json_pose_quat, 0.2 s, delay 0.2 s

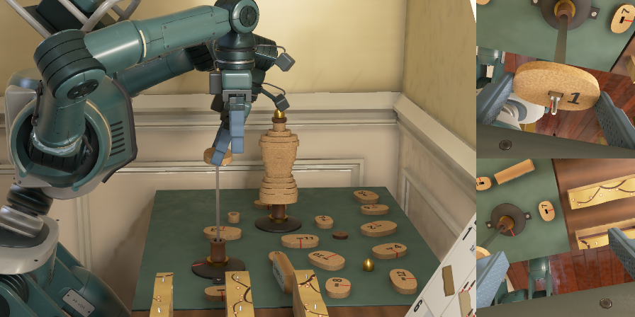R 368 -308 317, 0 0 -100, 0 -100 0, 110. L 338 -145 246, -37 1 -93, -3 -100 0, 87. Base. Camera 324 -1604 644, 4 96 -27, 100 -4 0
{"right": {"position": [0.368, -0.308, 0.317], "rotation": [0.001, -1.000, 0.000, 0.000], "gripper": 0.110}, "left": {"position": [0.338, -0.145, 0.246], "rotation": [0.004, -0.982, 0.014, 0.189], "gripper": 0.087}, "base": [0.000, 0.000, 0.000]}

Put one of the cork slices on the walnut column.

{"right": {"position": [0.369, -0.308, 0.317]}, "left": {"position": [0.341, -0.145, 0.234], "rotation": [0.004, -0.957, 0.017, 0.290], "gripper": 0.085}}
